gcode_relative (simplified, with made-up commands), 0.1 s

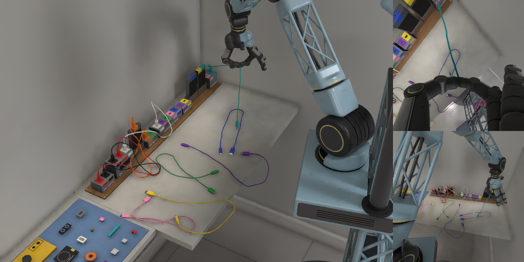R 505 -539 1079, -5 -9 -100, -90 -43 8, 0, tips 0 -11 157, 30 108 170, 0 6 160, -30 95 176. Base. Camera 116 1435 2290, 22 -76 -61, -96 -27 -2

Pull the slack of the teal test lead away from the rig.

G91 G1 X-0.5 Y1.1 Z7.2
